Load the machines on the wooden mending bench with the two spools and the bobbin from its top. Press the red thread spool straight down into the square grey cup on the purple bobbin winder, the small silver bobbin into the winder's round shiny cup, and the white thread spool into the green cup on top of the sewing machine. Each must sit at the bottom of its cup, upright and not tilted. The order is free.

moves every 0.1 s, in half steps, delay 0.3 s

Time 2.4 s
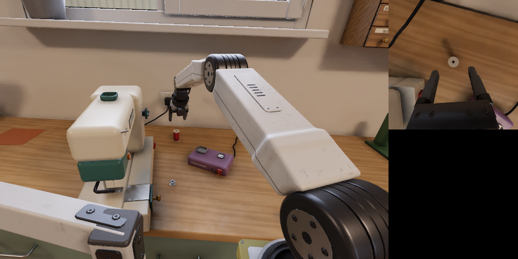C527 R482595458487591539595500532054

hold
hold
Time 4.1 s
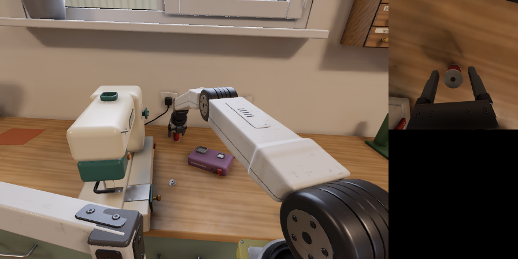C527 R481614460486590540595500532054

hold
R502484499
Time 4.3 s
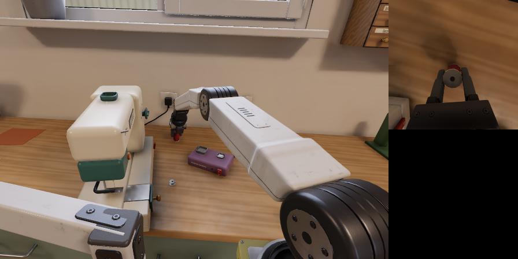C527 R481614460486590540595500532030

R503460497500502500500
R511448488
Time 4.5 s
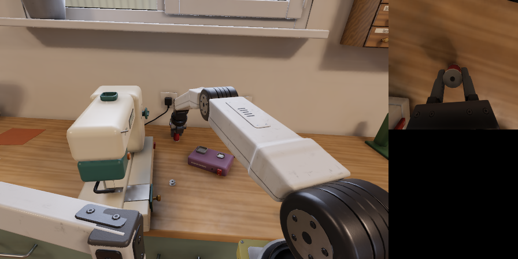C527 R481614460486590540595500532029

R522456473499504498500
R531464459
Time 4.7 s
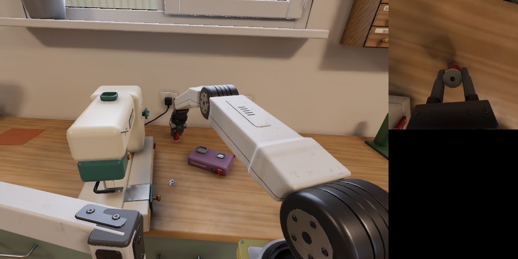C527 R481612459486590540595500532029

R539470450500504500500
R548474439500506500500
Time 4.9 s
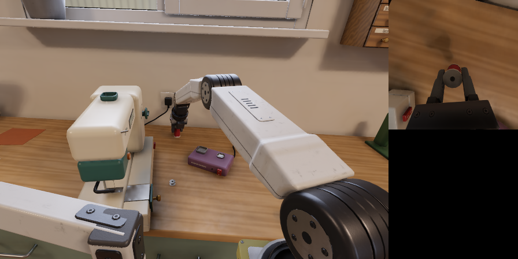C527 R483607458487590541595500531029

R555474430500506500500
R562474422500506500500
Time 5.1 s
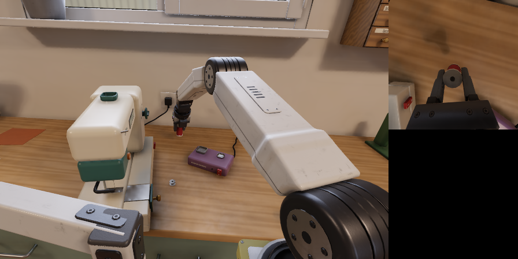C527 R486603453488591541595500530029

R565474416499506498500
R565474413499508498500
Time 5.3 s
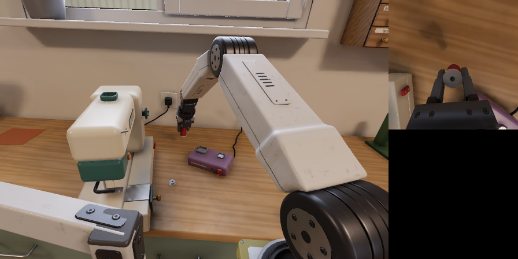C527 R491601447488590541596500527029

R562480422
R546496441498504501500
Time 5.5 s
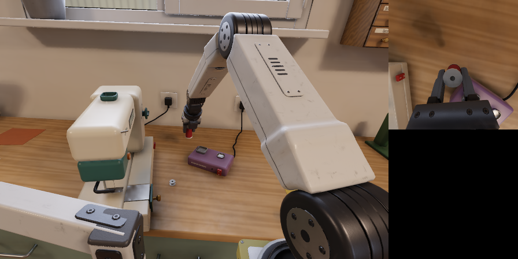C527 R498598438489590542597500525028

R531508462
R514508482
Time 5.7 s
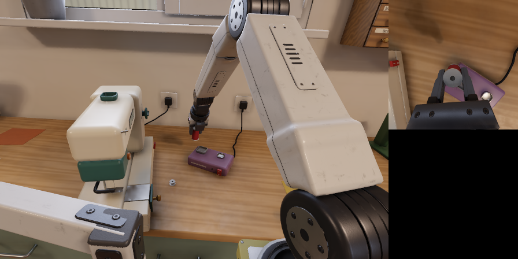C527 R505595429491590542597500523028

hold
hold
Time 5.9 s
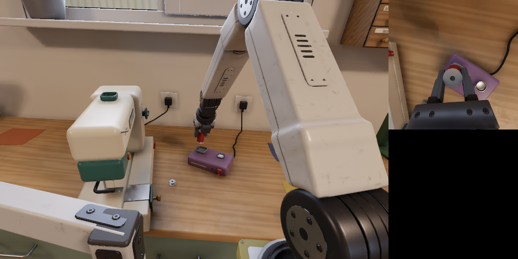C527 R509595424490590542598500522028

R499518498
R499534498
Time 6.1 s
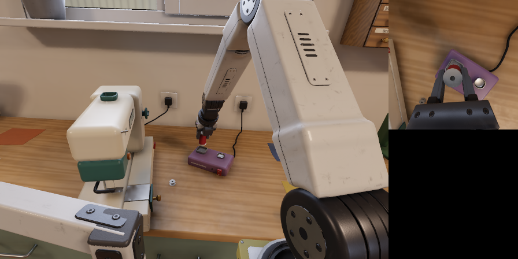C527 R510595422490590542598500522028

R500536500
R500526500
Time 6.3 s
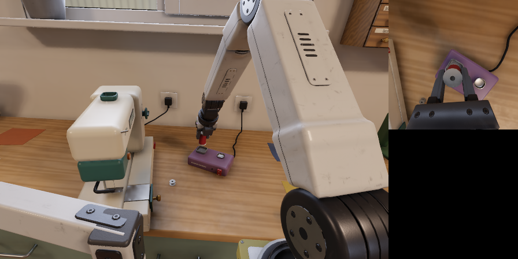C527 R510596423490590542598500522028

R500520500
R500518500
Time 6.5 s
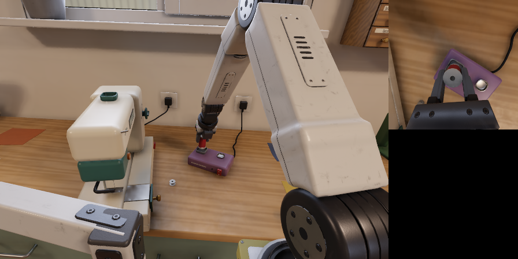C527 R510600422491591541598500522028

hold
R500508500
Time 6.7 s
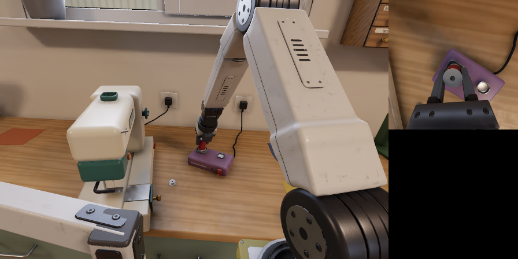C527 R510602422490590542598500522028

hold
hold
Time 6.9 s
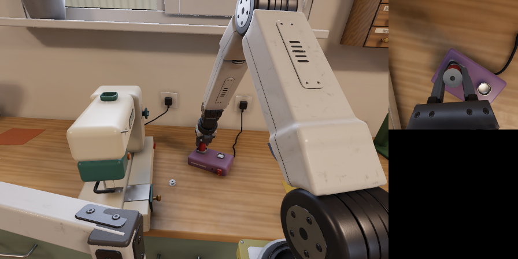C527 R510603422491590542598500522028

R500508500499500498516
hold
R498502501
hold
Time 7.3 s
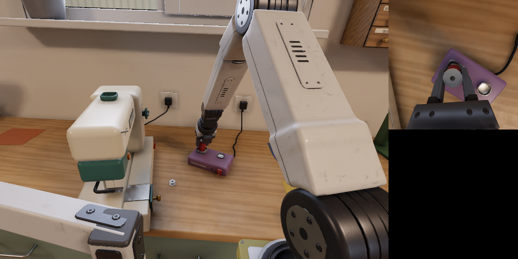C527 R510603422491590542598500522028

R500484500
R500460500
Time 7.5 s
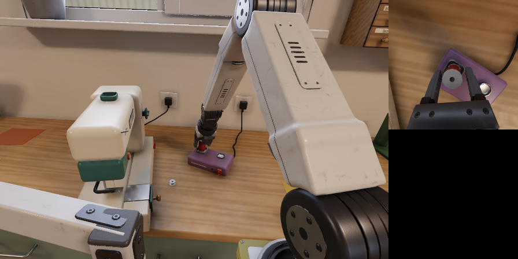C527 R510604422491591541598500522044

R499440498499496498500
R496434493495490494500
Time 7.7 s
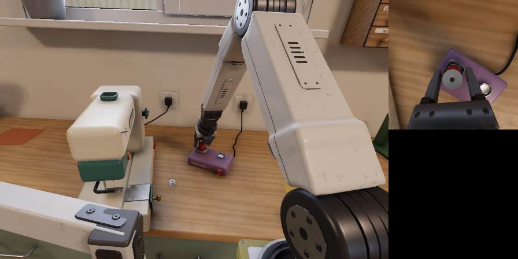C527 R510604422491591541598500522044

R486450478489484491500
R470480457485478486500
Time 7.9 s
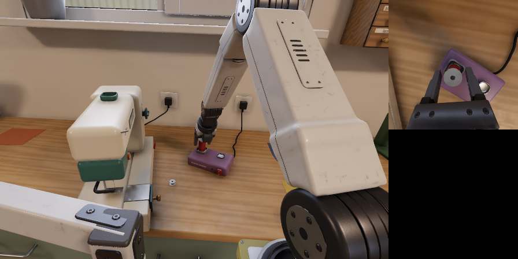C527 R510601422491591541598500522044

R455510433481468485500
R444530416477460483500
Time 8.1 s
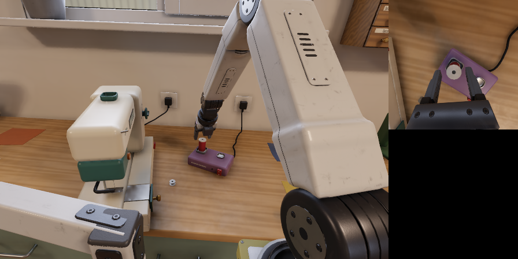C527 R509594422491591540597498525044

R438540408471456483500
R437542404470456484500
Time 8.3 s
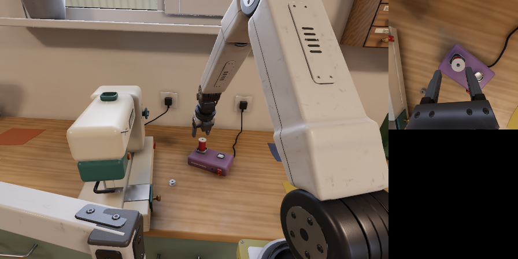C527 R507591418493594534595495532044

R438544408472456487500
R442550413474458491500
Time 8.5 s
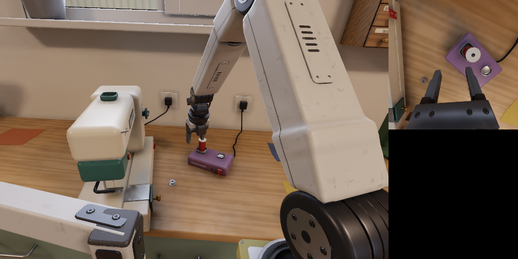C527 R501594409494596526589493546044

R455552431479468494500
R473550457
